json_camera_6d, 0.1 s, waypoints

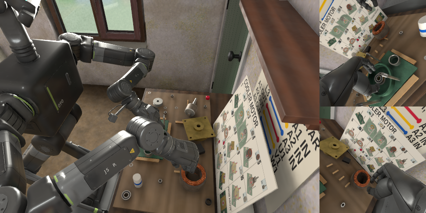R 72 179 640, 3 71 71, 99 -10 6, 9, tips 15 30 125, 15 64 126, 6 44 74, -10 40 66, -21 39 59. L -36 97 868, 11 61 79, -93 -23 30, 40, tips 15 -19 124, 24 -74 125, 6 -74 125, -10 -40 66, -21 -39 60. Base. Camera 744, -3 -71 -70
{"right": {"position": [0.072, 0.179, 0.640], "rotation": [-0.118, -0.698, 0.706, 0.993, -0.103, 0.065], "gripper": 0.009, "thumb": [0.015, 0.030, 0.125], "index": [0.015, 0.064, 0.126], "middle": [0.006, 0.044, 0.074], "ring": [-0.010, 0.040, 0.066], "little": [-0.021, 0.039, 0.059]}, "left": {"position": [-0.036, 0.097, 0.868], "rotation": [-0.360, 0.761, -0.539, -0.927, -0.225, 0.300], "gripper": 0.040, "thumb": [0.015, -0.019, 0.124], "index": [0.024, -0.074, 0.125], "middle": [0.006, -0.074, 0.125], "ring": [-0.010, -0.040, 0.066], "little": [-0.021, -0.039, 0.060]}, "base": [0.000, 0.000, 0.000]}

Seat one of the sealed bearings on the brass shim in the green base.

{"right": {"position": [0.072, 0.179, 0.641], "rotation": [-0.119, -0.698, 0.706, 0.993, -0.103, 0.065], "gripper": 0.010, "thumb": [0.015, 0.030, 0.124], "index": [0.014, 0.065, 0.125], "middle": [0.007, 0.044, 0.073], "ring": [-0.010, 0.041, 0.066], "little": [-0.021, 0.039, 0.059]}, "left": {"position": [-0.036, 0.101, 0.869], "rotation": [-0.152, 0.850, -0.505, -0.983, -0.075, 0.170], "gripper": 0.040, "thumb": [0.015, -0.019, 0.124], "index": [0.024, -0.074, 0.125], "middle": [0.006, -0.074, 0.125], "ring": [-0.010, -0.040, 0.066], "little": [-0.021, -0.039, 0.060]}, "base": [0.000, 0.000, 0.000]}
